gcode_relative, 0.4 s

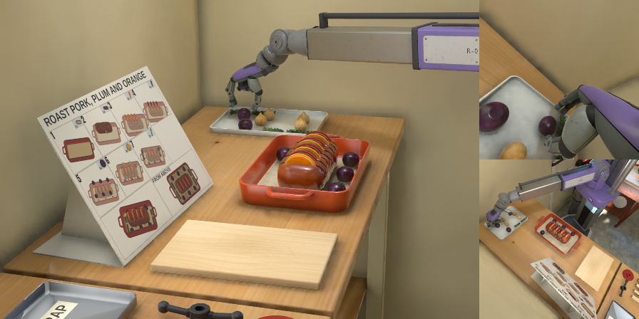R 938 -136 52, 13 -14 -98, 98 13 11, 49, tips 15 15 122, 24 80 123, 6 79 123, -8 32 78, -18 33 70. Base. Camera -222 1684 648, 51 -79 -33, -84 -54 -2

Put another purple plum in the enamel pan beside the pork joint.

G91 G1 X0.0 Y-0.6 Z-22.0 A0.0 B0.0 C0.0 S49.4
